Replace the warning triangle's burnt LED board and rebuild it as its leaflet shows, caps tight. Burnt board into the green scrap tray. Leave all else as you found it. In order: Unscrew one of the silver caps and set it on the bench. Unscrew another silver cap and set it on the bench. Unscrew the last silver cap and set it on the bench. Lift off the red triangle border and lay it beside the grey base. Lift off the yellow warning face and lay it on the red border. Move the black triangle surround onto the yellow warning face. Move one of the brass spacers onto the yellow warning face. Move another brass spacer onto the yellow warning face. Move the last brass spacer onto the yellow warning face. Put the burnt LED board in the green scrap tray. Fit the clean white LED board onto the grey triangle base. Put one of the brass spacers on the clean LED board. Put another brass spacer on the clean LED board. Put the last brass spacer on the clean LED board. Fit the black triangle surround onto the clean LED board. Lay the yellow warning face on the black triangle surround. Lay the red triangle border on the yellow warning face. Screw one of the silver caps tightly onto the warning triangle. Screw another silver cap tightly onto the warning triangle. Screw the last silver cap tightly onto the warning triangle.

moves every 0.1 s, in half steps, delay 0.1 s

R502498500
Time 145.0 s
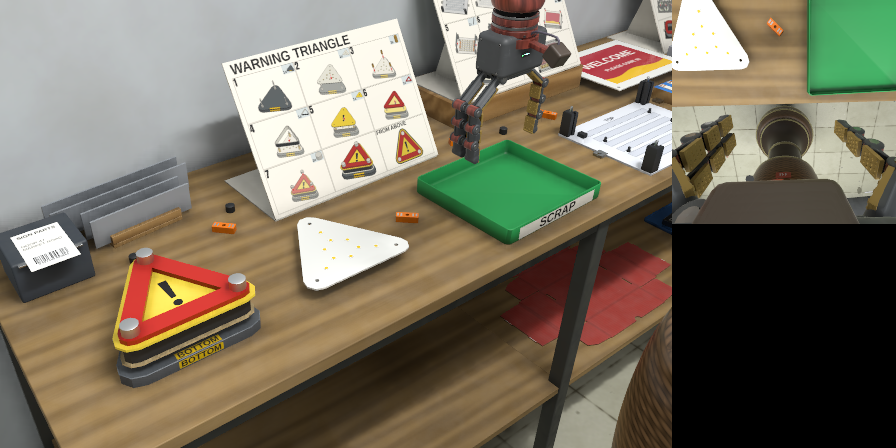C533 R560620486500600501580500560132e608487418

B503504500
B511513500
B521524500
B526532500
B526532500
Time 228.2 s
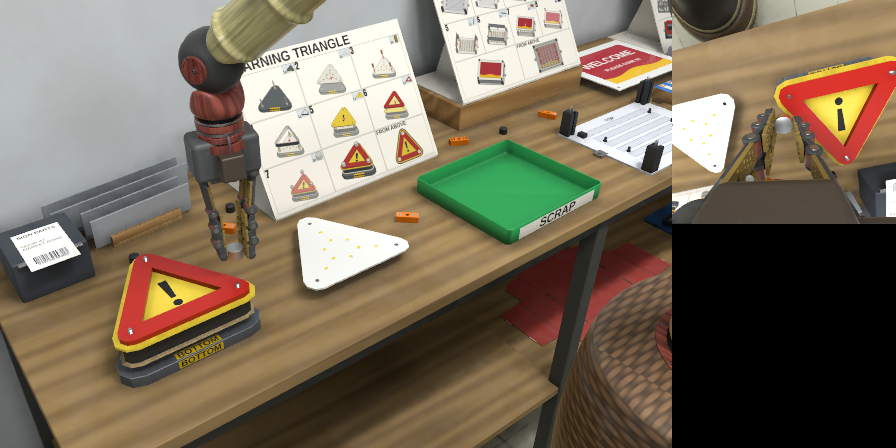C533 R460643459500600499403500476024e539516421

R495496556502608500500
R495496556502608500500
R495496556502608500500
R493496556502608502500
R495496556502608502500
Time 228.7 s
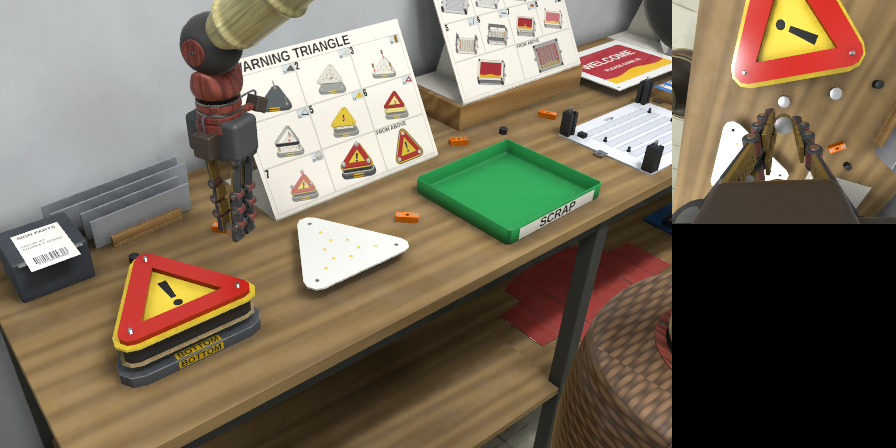C533 R458643472500600500420500560024e537520428

R495496556500608500500
R495496556500608500500
R496498558502608500500
R493498556502608500500
R493496554502606500500
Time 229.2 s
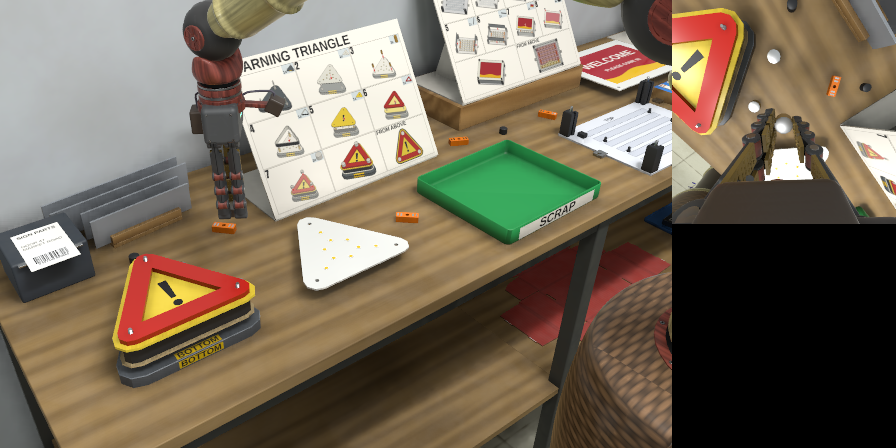C533 R456643489500600500515500599024e535528437

R496510547502592502500
R498530537502572502500
R502564522500544502500
R503590508500520500500
R504596499
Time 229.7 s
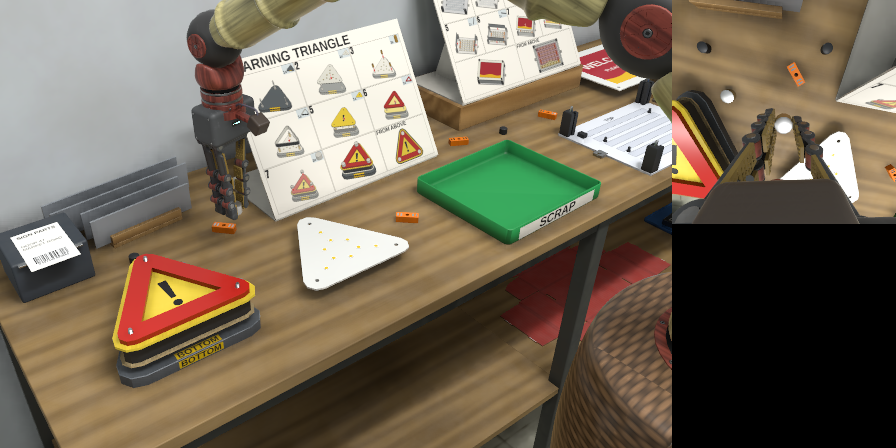C533 R455656497501600500565500576024e531539443

R502580498
R504552497
R506530497500500502514
R504512499
hold
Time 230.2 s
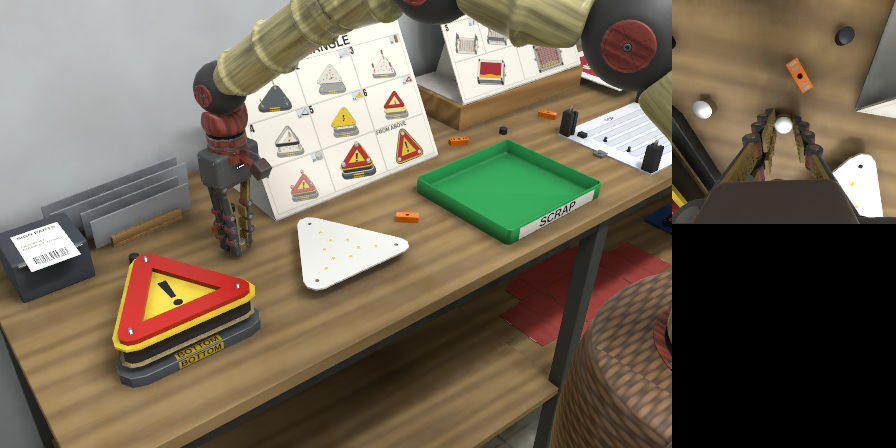C533 R455670497500600500565500576024e529546445

R502498500
hold
hold
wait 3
R502480500
R502462500
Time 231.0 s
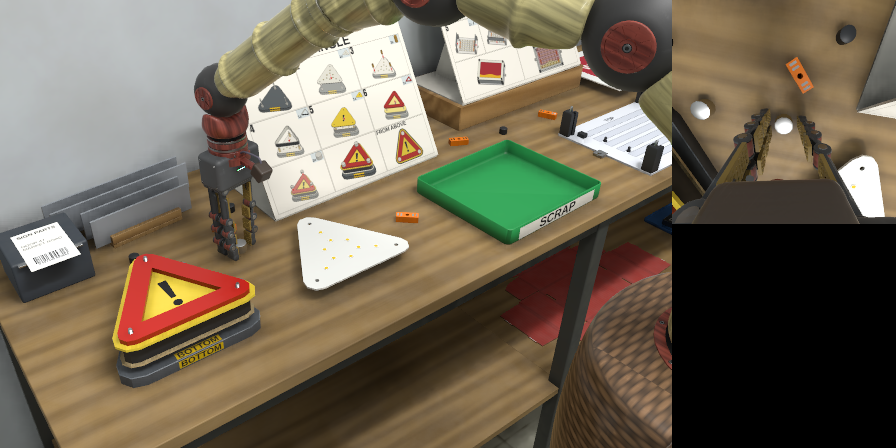C533 R455670497500600500565500576038e529546445

R502432500
R504412497
R501400494500498500500
R500404486500496500506
R492430463500492500500
